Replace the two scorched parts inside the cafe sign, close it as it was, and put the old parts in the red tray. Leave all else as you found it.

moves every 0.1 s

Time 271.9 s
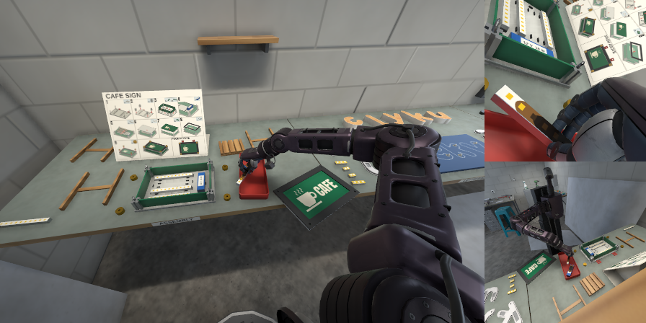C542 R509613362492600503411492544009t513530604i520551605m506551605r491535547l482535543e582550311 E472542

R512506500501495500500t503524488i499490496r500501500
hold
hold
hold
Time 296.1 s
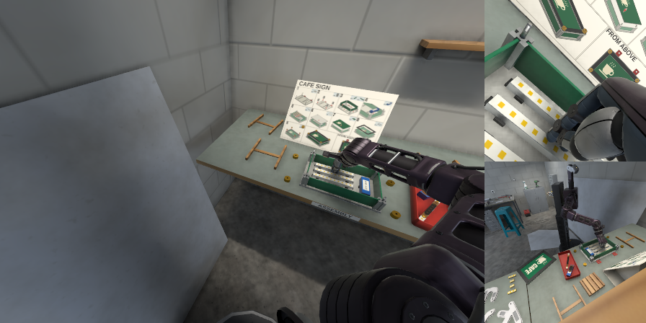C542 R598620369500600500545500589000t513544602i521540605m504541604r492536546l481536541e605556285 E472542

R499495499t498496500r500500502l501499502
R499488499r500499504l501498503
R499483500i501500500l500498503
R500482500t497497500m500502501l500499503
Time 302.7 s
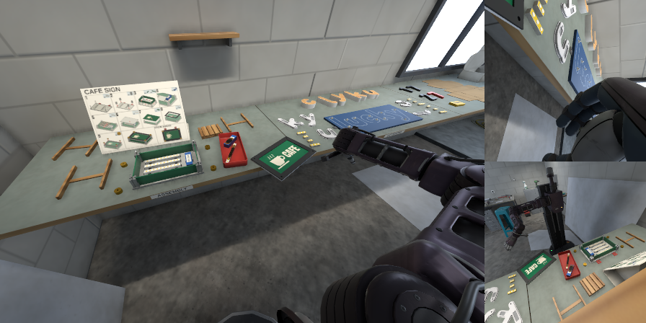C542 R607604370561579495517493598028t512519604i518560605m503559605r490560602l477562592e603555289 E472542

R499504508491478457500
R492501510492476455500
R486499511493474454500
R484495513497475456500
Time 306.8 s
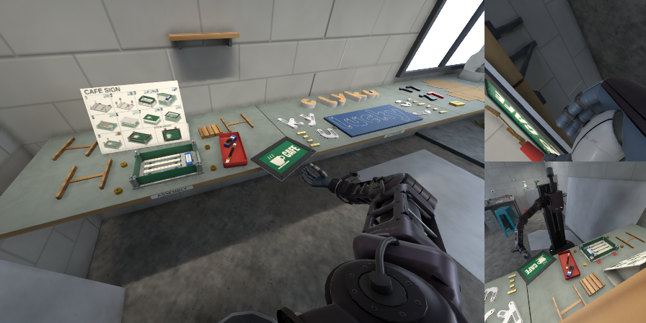C542 R576628382435460565481591536028t512519604i518560605m503559605r490560602l477562592e588574303 E472542

R482499518
R482499518
R486499513
R490499508
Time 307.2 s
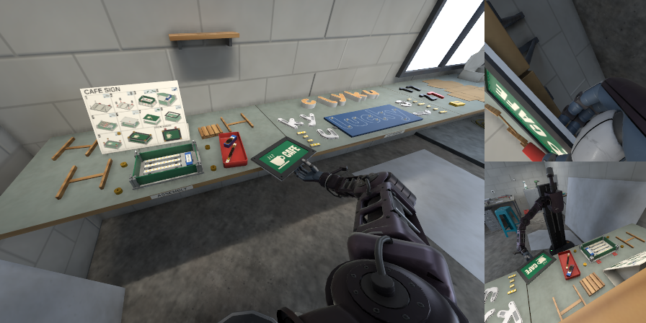C542 R569628389435460565481591536028t512519604i518560605m503559605r490560602l477562592e582577306 E472542

R495499503
hold
hold
Rt500505500i500497500m500495500r500495500l500495500
hold
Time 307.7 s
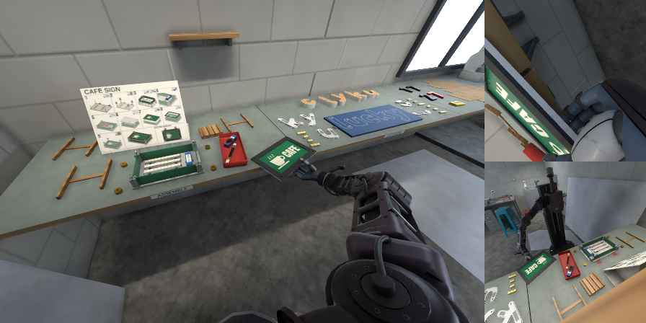C542 R568628391435460565481591536028t512519604i518560605m503559605r490560602l477562592e582577307 E472542

Ri500496500m500495500r500495500l500495500
Rt500504500i500501500m501500500r500495500l500495500
Rt500503500m500501500r500495500l500495500
Rt500503500r500495500l500495500
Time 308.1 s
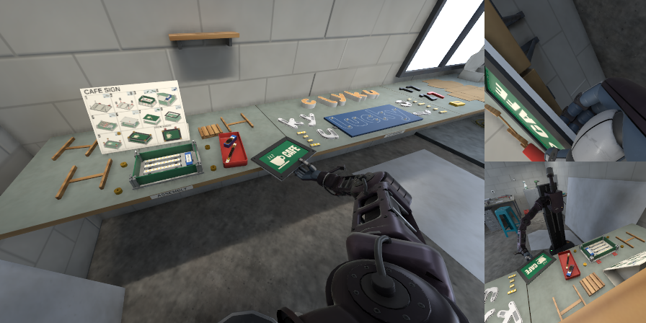C542 R568628391435461565481591536020t513525604i518558605m504556605r489553602l477554592e582577307 E472542

Rt500504500r500499500l500495500
Ri500501500l500495500
Rt500504500r500500499l500495500
Rt500504500l500495500
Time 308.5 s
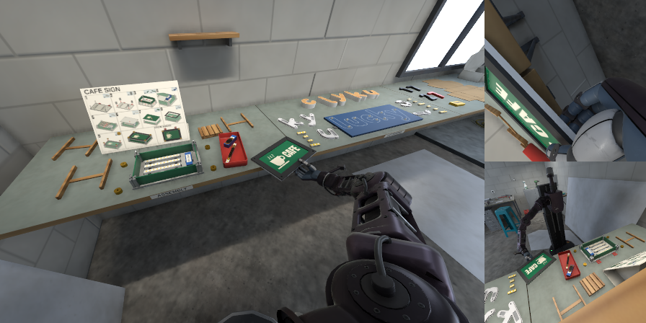C542 R568628391435461565481591536017t513529604i518560605m503557605r489553602l476548592e582577307 E472542

Ri500501500l500496500
R499499499t500504500l501498500
Rt500504500l501500500
Rr500500501
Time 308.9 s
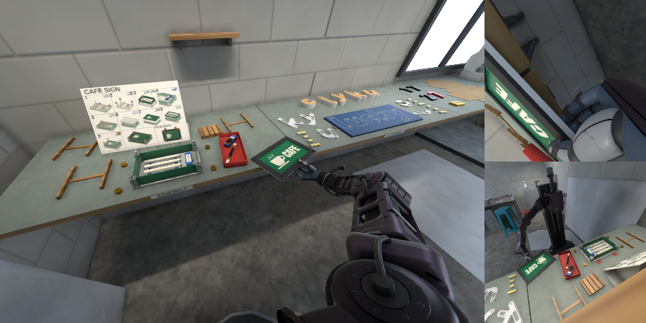C542 R568628391435460565481591536013t513533605i518560605m503557605r489553602l477546592e581578307 E472542

Rt500502499i500499500m500499500r501500500l500509500
Rt501510496i500495499m500496499r500499500
Rt502518491i500490498m500494498
Rt503523488i500488497m500492497r500497499
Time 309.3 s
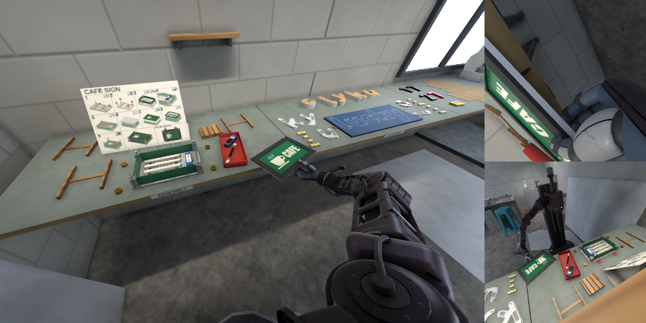C542 R568628391435461565481591536008t513536603i518557605m503556605r489553602l477554592e582577307 E472542

hold
Rm501492497r501495498
Rl500499500
Rr500496499
Rm500492497
hold
Rl500501500
hold
Rt502520489
hold
Rt502520490l500499500
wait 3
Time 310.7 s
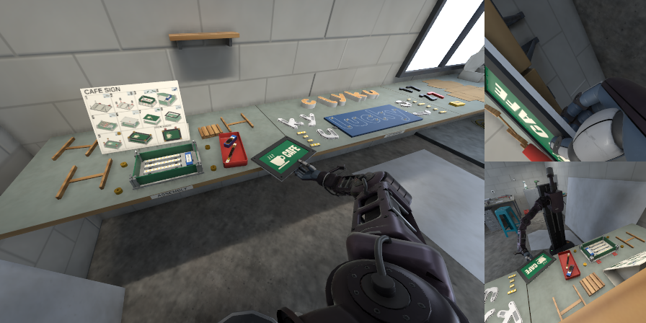C542 R568628391435461566481591536007t513536603i518556604m503556605r489553602l477554592e582577307 E472542

Rl500501500
hold
hold
hold
Ri499490497l500499500
hold
hold
Rt501520490
Rl500501500
hold
Rt502520490
hold
Rl500499499
hold
Rr501496498
hold
hold
hold
Rr500497499
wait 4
R500499498
R500499497
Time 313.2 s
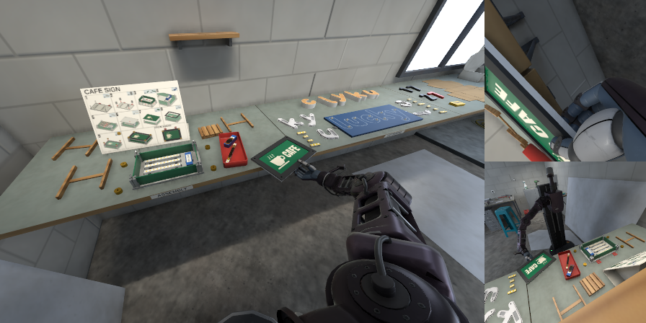C542 R568628391435461566481591536007t513536603i517556604m503555605r489553602l477554591e582577307 E472542

Rt501519491
hold
hold
R499497499
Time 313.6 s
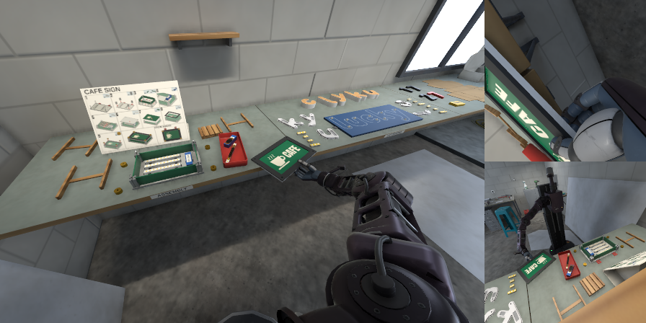C542 R568628391435461566481591536007t513536603i517556604m503555605r489552602l477554591e582577307 E472542

R499494499
R499489499
R499482499
R499477498
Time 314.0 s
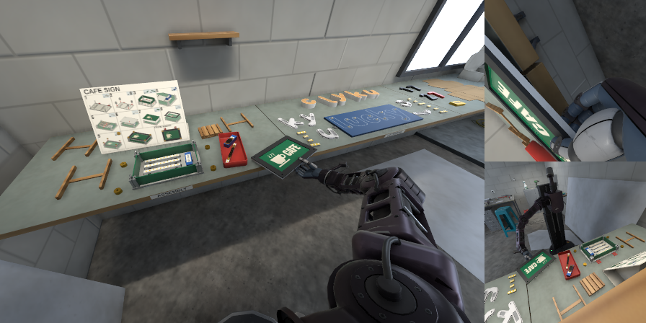C542 R568623390435462566482592536008t513536603i517557604m503556605r489553602l477554591e585573305 E472542

R499476498m501491497
R499481499
R499486499
R499492499
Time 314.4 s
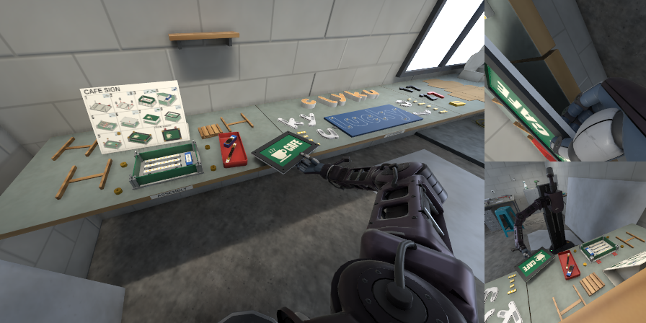C542 R568617390435461566482592536008t513536603i517557604m503556605r489553602l477554591e589567303 E472542

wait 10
Rt500518491
hold
hold
hold
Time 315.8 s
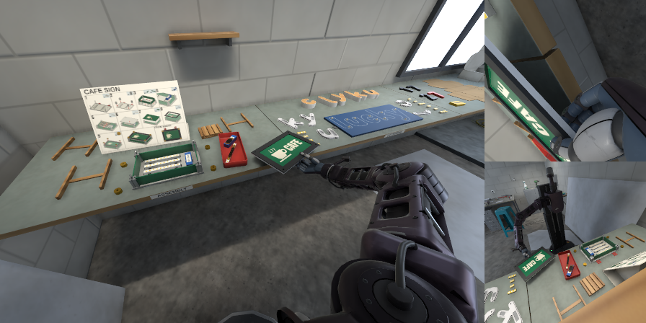C542 R568617390435461566482592536008t513536603i517557604m503556605r489553602l477554591e589567303 E472542

hold
hold
Ri500489497
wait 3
R498497499
R492494498
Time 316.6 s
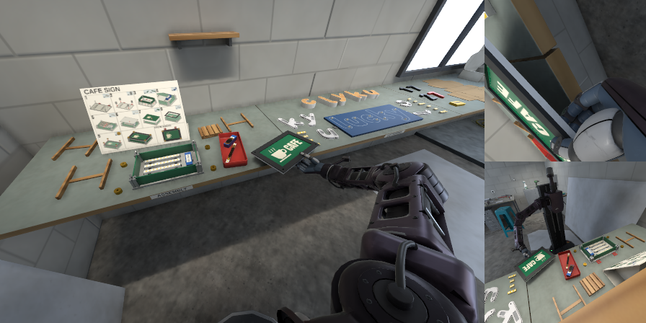C542 R568617390435462566482592536008t513536603i517557604m503556605r489553602l477554591e589566303 E472542

R484491496500501500500
R473486494500503500500
R463482493500503500500
R457480492500503500500t501518492
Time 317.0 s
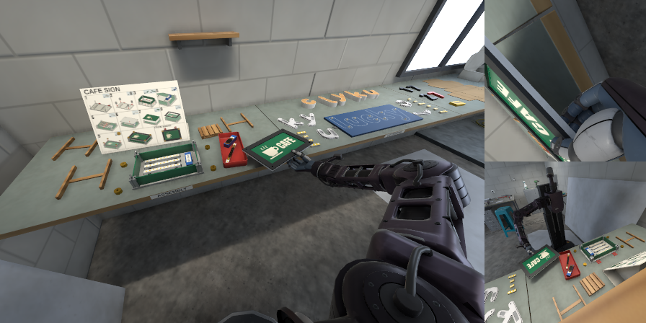C542 R555611389437463569484592535008t513536603i517557604m503556605r489553602l477554591e593562300 E472542

R457480492500503500500
R461482492501503500500
R467485493501503500500
R471487494
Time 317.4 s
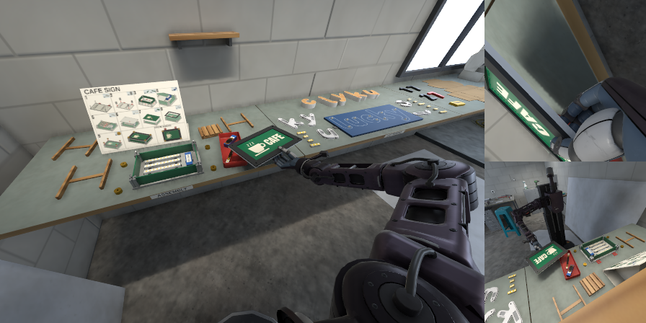C542 R541605386440464572487593535008t513536603i517557604m503556605r489553602l477554591e595560298 E472542

R473487494500502500500
R472488494500502500500
R470489494501502500500
R467490494501503500500e489496513
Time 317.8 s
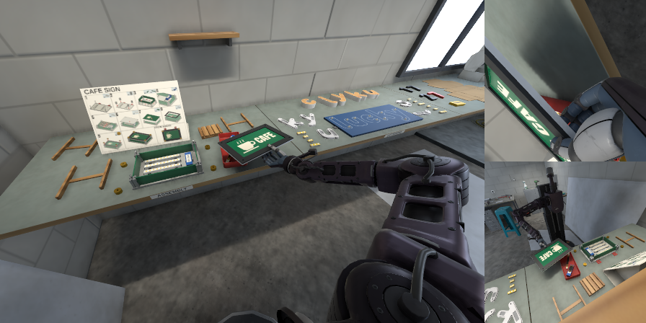C542 R529601384442465574488593535008t513536603i517557604m503556605r489553602l477554591e593560301 E472542

R465490493500503500500
R458492492500503500500
R452495491500504500500
R448497491500504500500
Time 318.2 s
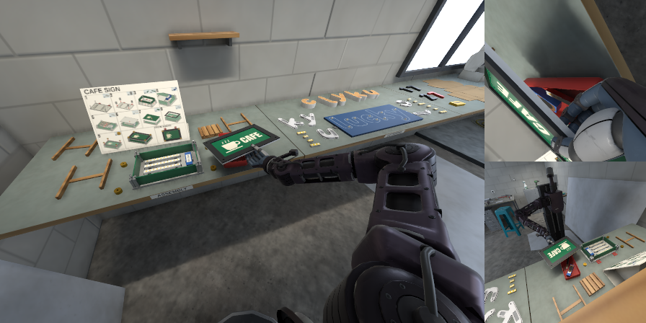C542 R511599382446467577491594534006t513538603i517556604m503556605r489552601l477554591e585558309 E472542

R448497491499504500500t501516493
R448498490499504500500e457499526
R449497490500504500500t501516492r501497499
R449497490500504500500t501517492
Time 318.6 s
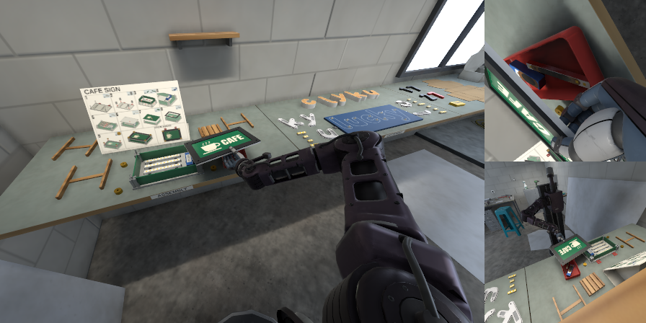C542 R490600378451469581494594532006t513538603i517556604m503556605r490552601l477554591e568558319 E472542

R449498491500504500500m500490496
R448498490500504500500i500489497
R449498490500505500500
R450497490500505500500m501491497
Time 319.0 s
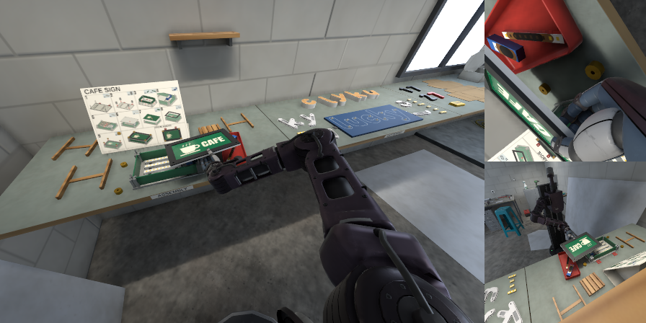C542 R471600375455471584497595531005t513538603i518556604m503555604r490552601l477554591e547560325 E472542

R449497490499504500500e447503502
R449497490499504500500e446503498
R449498490500504500500m500491497e445505494
R450499490500504500500e446507490
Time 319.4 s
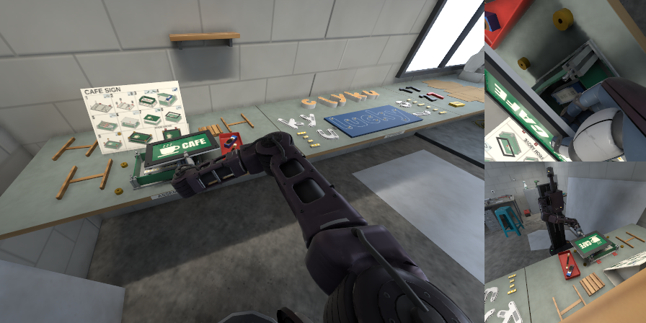C542 R447600372461473588500596529005t513538603i518556604m503555605r490552601l477554591e524562325 E472542

R451498491500504500500e448506486
R459499492500503500500t501515493
R469500493500502500500
R482502495
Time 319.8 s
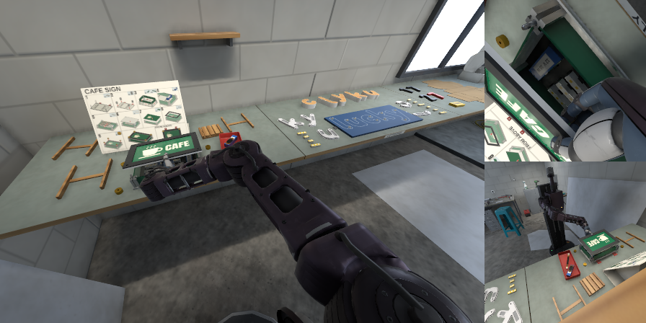C542 R432600369465475590502596528006t513537603i518556604m503556605r490552601l477554591e506564319 E472542

R492503498
R498503499t501517492
R500501499
R500500499r500498500
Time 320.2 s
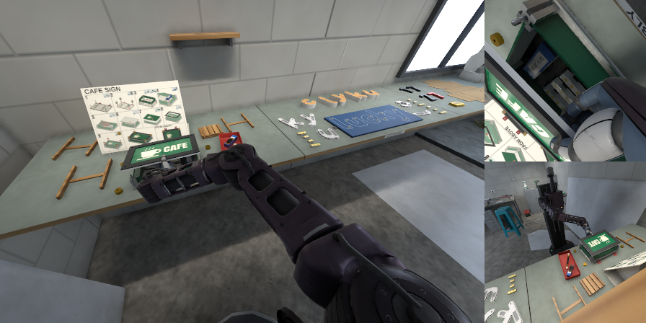C542 R430602369465475590502596528007t513536603i518556604m503556605r490552601l477554591e503566318 E472542

hold
hold
Rr500497499
hold
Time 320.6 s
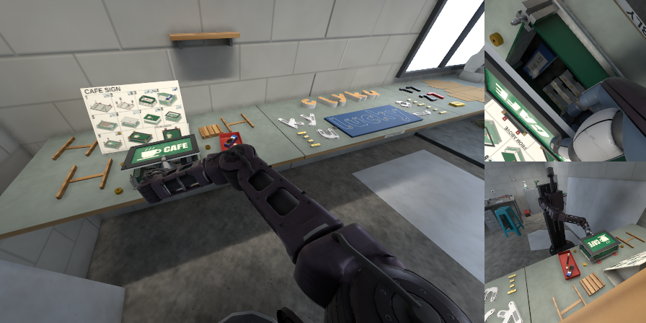C542 R430602369465475590502596528007t513536603i518556604m503556605r490553602l477554591e503566318 E472542

hold
hold
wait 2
Ri499489496
hold
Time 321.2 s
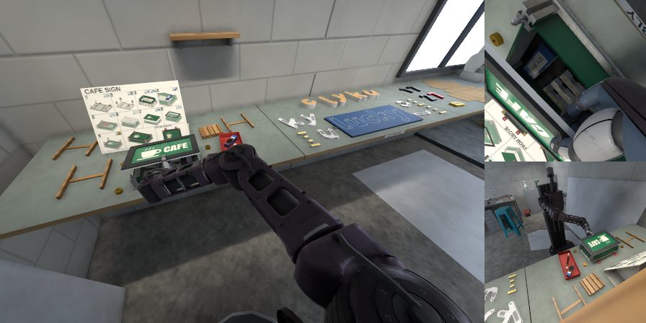C542 R430602369465475590502596528007t513536603i518556604m503556605r490553602l477554591e503566318 E472542

hold
hold
hold
hold
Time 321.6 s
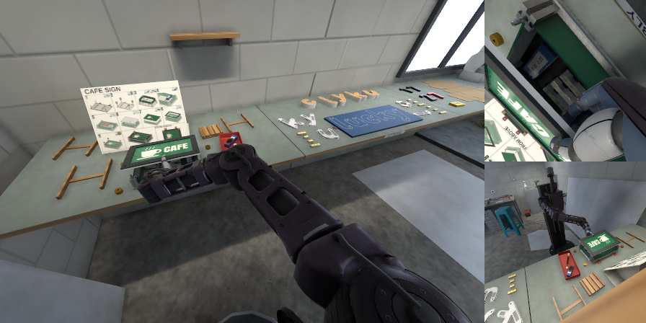C542 R430602369465475590502596528007t513536603i517556604m503556605r490552601l477554591e503566318 E472542

hold
hold
hold
hold
hold
hold
Rt500517492
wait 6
R500500499501501500500
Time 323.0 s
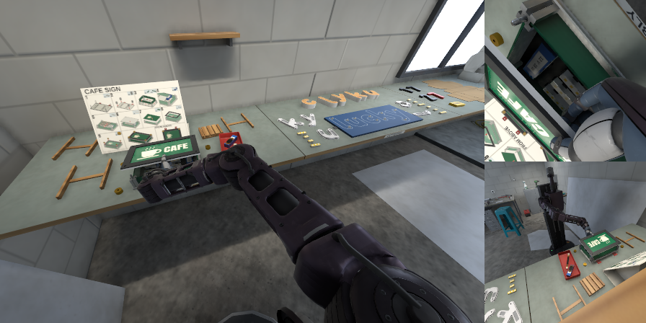C542 R430602369465475590502596528007t513536603i517556604m503556605r490552601l477554591e503566318 E472542

R500503499500501500500
R500504498
R500503498
R500503498
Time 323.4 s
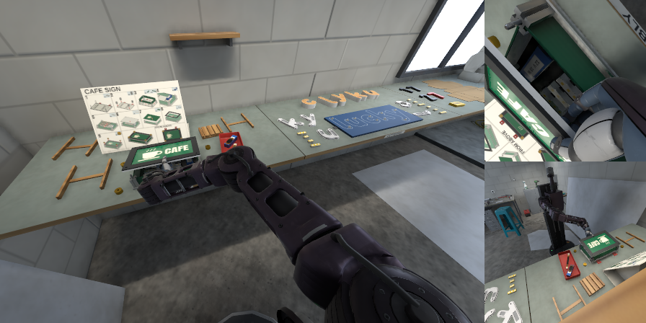C542 R430604369466476591503596527007t513536603i517556604m503556605r490552601l477554591e503567317 E472542

R500502498
R500501499
R500500499
hold
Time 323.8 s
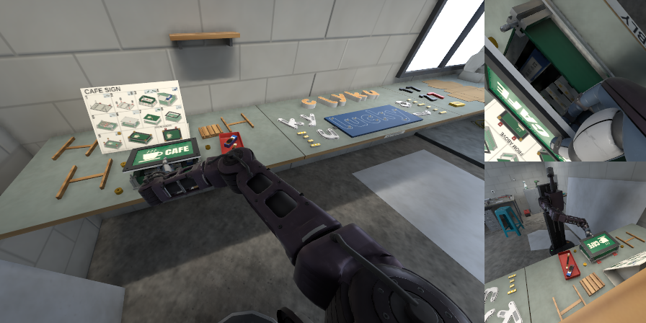C542 R430605369466476591503596527007t513536603i517556604m503556605r490552601l477554591e503568317 E472542

hold
hold
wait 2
R499498499500500500500
R499499500499500500500
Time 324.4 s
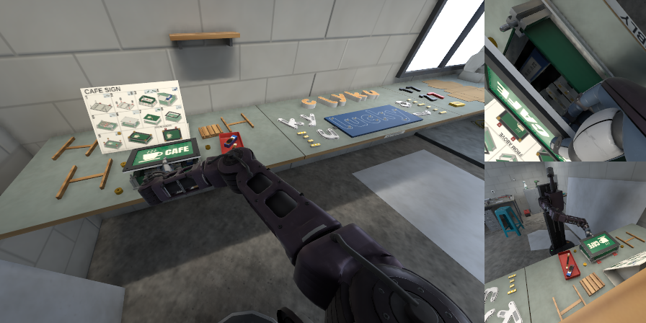C542 R430605369466477591503596526007t513536603i517556604m503556605r490552601l477554591e502568317 E472542

R499499500498500500500
R500499500497500499500t500513495i500492498m501493498r500498500
R500499500496501499500t500505498i500497499m500498499r500499500
R500499499494501500500t500499500i500501500m500501500r500501500l500501500
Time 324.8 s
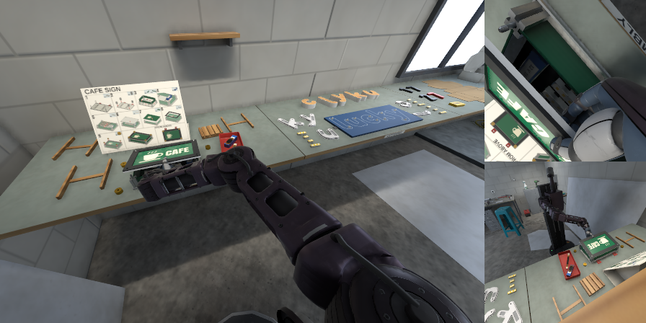C542 R430606370466482592505598521008t513536604i517557604m503556605r490553602l477554591e502567317 E472542

R499500499491501500500t500497500i500503500m500503500r500503500l500504500
R499500499489501500500t500496500i500503500m500504500r500503500
R499500499489501500500t500497500
R499500499490501500500
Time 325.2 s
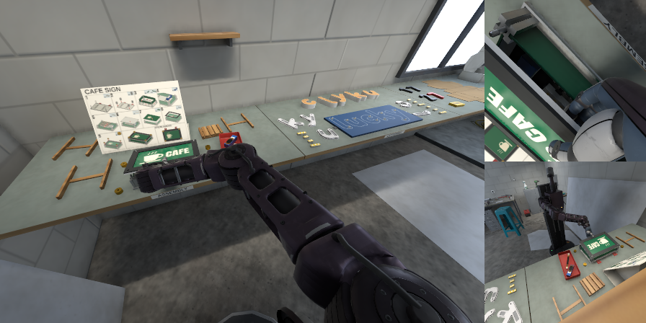C542 R430607370467498594505600504016t513532604i517561604m503560605r490558602l477557591e503565318 E472542

R499500499490501500500
R499500499490501500500
R500500500489500500500r500498499
R499500499488500500500
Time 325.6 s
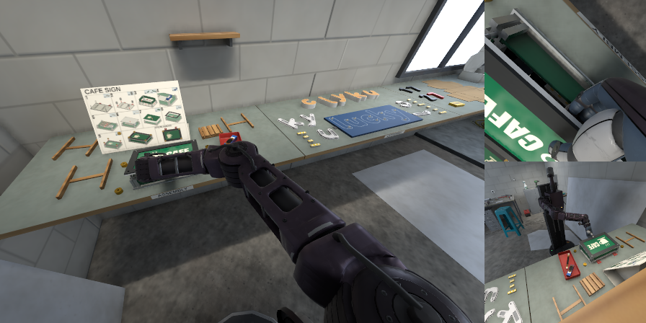C542 R430608370468511594505599490016t513532604i517561604m503560605r490558602l477558591e503564318 E472542

R499499499492500500500i500498500r501497499
Ri500496500
Ri500493500
Rr500496499
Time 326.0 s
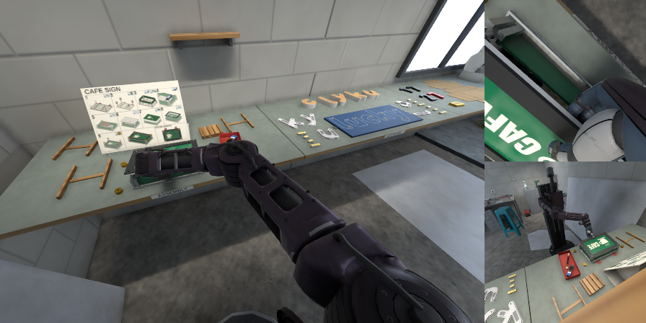C542 R430608370468518593505598483014t513532604i517557605m503560605r490557602l477558591e502563318 E472542

R500499498500500500500i500494499m500499500
R501500495497500498500i500494499m500496500
R503500492493500497500i500494499
R503501490491500497500
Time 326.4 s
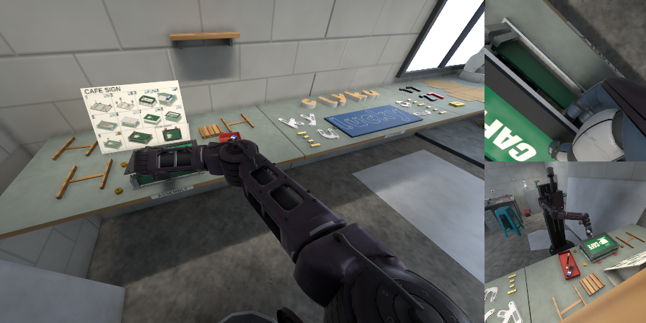C542 R431609368468525592508597477011t513532604i517554605m503557605r490555601l477558591e503563318 E472542

R504503488492500497500i500495498
R503506489495500498500i500495498r499500500
R503509492
R501510495r500501500
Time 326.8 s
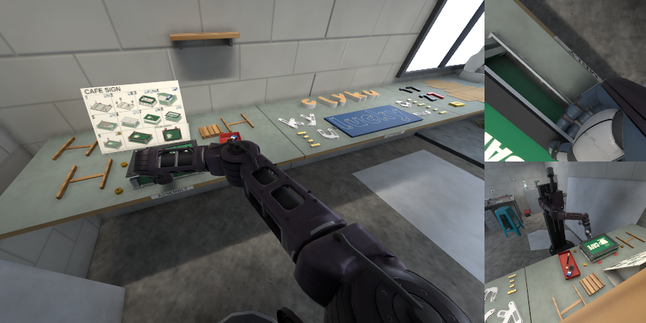C542 R432612364469531590510595471010t513532604i517553604m503556605r489555601l477558591e503563318 E472542

R500509496
R501506495
R502503492
R505499485
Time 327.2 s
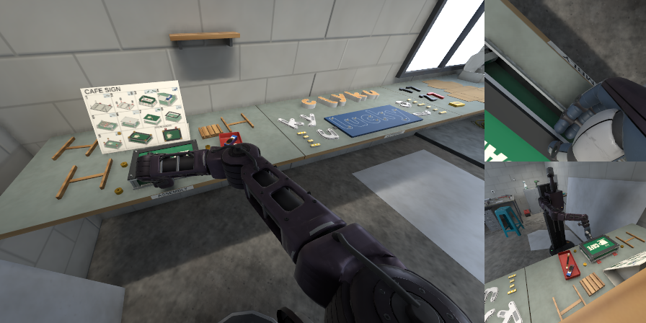C542 R432615362469531590510595471009t513532604i517550603m503556605r490556601l477558591e504565318 E472542

R507497478
R507496477t500493500i500504501r500501501e508493505
R506496479t500492500i500506502l500501500e505489504
R504497488t500492500i500506502
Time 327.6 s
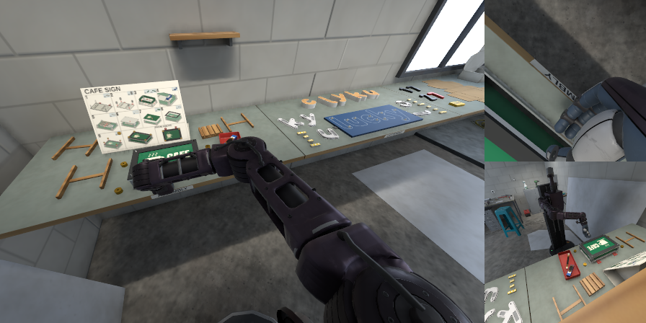C542 R435613354469531590510595471017t513526604i517554604m503556605r490557602l477558591e507562320 E472542

Rt500495501
R500499499i501502501
hold
hold
R499497498
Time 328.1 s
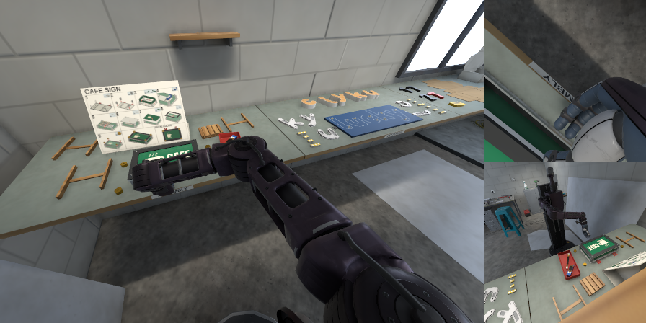C542 R435613354469531590510595471022t512522605i518556605m503556605r490557602l477559591e507562320 E472542

R499493498e500493500
R500488499e500488500
R500483499e500484500
R500480499e500481500
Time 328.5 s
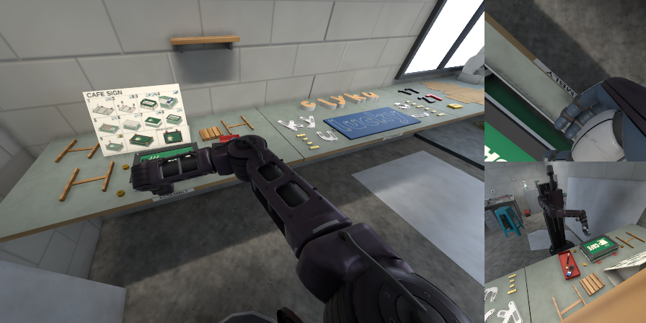C542 R435612353469531590510595471022t512522605i518557605m503556605r490557602l477559591e507562320 E472542

R500476499e500478500
R500474499e500476500
R500475499e500476500
R500476498e500477500
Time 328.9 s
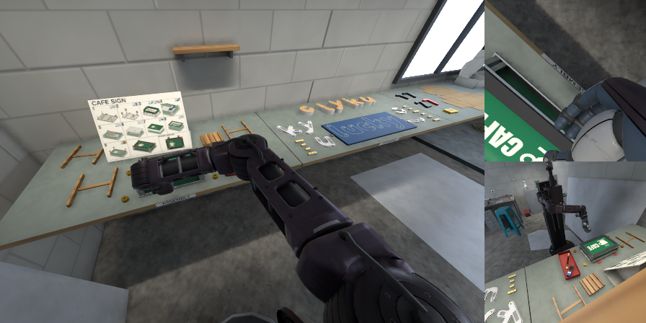C542 R435611353469531590510595471022t512522605i518557605m503556605r490557602l477559591e508561321 E472542

R500476498e500477500
R499476499e500477500
R499479499e499479500
R500482498e500482500
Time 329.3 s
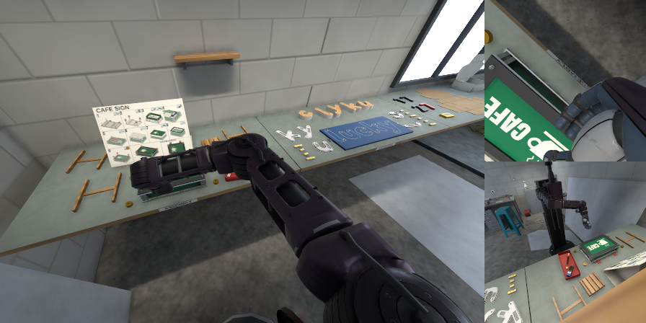C542 R435611353469531590510595471022t512522605i518557605m503556605r490557602l477559591e507561321 E472542

R500480498e500481500
R500479499e500480500
R500479499e500480500
R500478499e500479500
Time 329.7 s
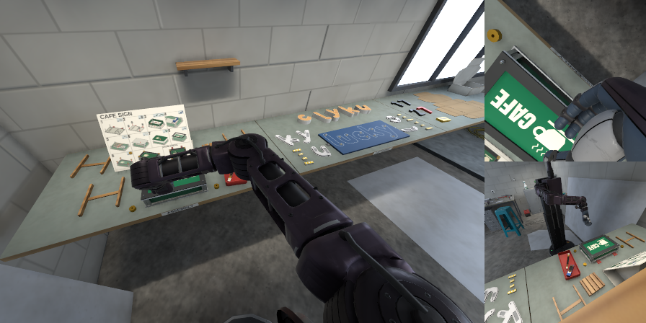C542 R435611353469531590510595471022t512522605i518557605m503556605r490557602l477559591e508562321 E472542

R500478499e500479500
R499479498e499479499
R499479498e499478499
R500476498e500477500
